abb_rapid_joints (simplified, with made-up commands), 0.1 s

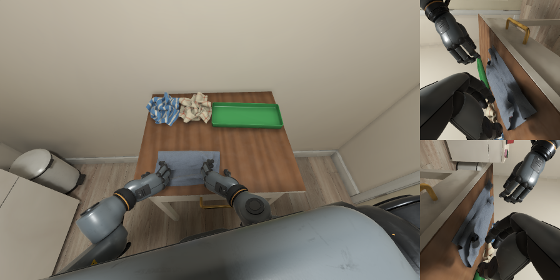R joints -12 56 -65 131 -59 -47 22, 348 -98 872, 76 -30 -57, 39 92 3, 37, tips 17 20 123, 26 74 125, 6 74 124, -15 74 121. L joints -24 57 -41 133 -14 -14 -27, 390 121 871, 82 -2 -58, 0 100 -3, 38, tips 17 -19 123, 26 -74 124, 6 -74 124, -15 -74 121. Torso joints 695. Base. Head -13 56. Camera 119 -16 1437, 54 -12 -83, -22 -98 0
T_ROB_R: MoveAbsJ [-11.6,56.3,-65.2,131.0,-58.7,-47.3,21.9], v10, fine, tool0;
T_ROB_R: g_MoveTo 37.3;
T_ROB_R: Set_thumb [17.0,20.2,123.2];
T_ROB_R: Set_index [26.0,74.1,124.8];
T_ROB_R: Set_middle [5.6,73.8,124.4];
T_ROB_R: Set_ring [-15.0,74.3,121.1];
T_ROB_L: MoveAbsJ [-23.7,56.9,-40.6,132.7,-13.9,-13.6,-27.4], v10, fine, tool0;
T_ROB_L: g_MoveTo 38.2;
T_ROB_L: Set_thumb [16.8,-19.5,123.3];
T_ROB_L: Set_index [26.0,-74.3,124.1];
T_ROB_L: Set_middle [5.6,-74.1,124.4];
T_ROB_L: Set_ring [-15.0,-74.2,121.0];
Set_torso [695.2];
Set_base [0.0,0.0,0.0];
Set_head [-12.8,56.5];

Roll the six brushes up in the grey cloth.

T_ROB_R: MoveAbsJ [-10.0,60.6,-64.1,135.9,-45.8,-45.2,19.2], v200, fine, tool0;
T_ROB_R: g_MoveTo 37.2;
T_ROB_R: Set_thumb [17.1,19.9,123.2];
T_ROB_R: Set_index [26.5,73.4,124.7];
T_ROB_R: Set_middle [5.6,73.9,124.4];
T_ROB_R: Set_ring [-15.5,74.3,121.1];
T_ROB_L: MoveAbsJ [-14.2,68.2,-45.1,136.1,-2.2,-16.9,-22.1], v500, fine, tool0;
T_ROB_L: g_MoveTo 38.4;
T_ROB_L: Set_thumb [16.9,-19.2,123.3];
T_ROB_L: Set_index [26.5,-74.3,124.1];
T_ROB_L: Set_ring [-15.5,-74.2,121.0];
Set_base [0.1,0.0,0.0];
